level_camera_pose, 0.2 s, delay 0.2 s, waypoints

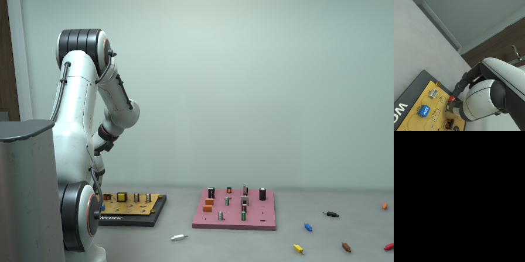R -352 507 1428, 4 97 25, -99 0 14, 0, tips 31 50 178, 32 84 178, 8 57 91, -14 53 83, -30 54 77. Base. Camera 593, -1 23 97, 100 3 0
R412627607504597525401500514000t500500500i500500500m500500500r500500500l500500500 B500500500

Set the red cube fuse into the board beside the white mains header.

R410633607503597524401500512001t500502500i500498499r499499501l501500500
